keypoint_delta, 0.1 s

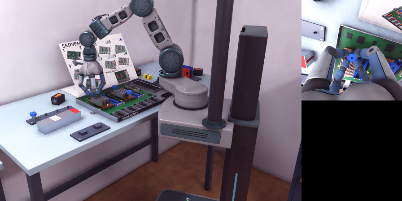R -282 519 1334, 0 100 0, 96 0 30, 24, tips 0 -21 158, 22 0 158, 0 21 159, -21 0 158. Base. Camera 584, 0 39 92, 100 0 0

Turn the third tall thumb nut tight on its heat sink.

R500500500504500475496500525t500494499i507500499m500507499r494500499 B500500500
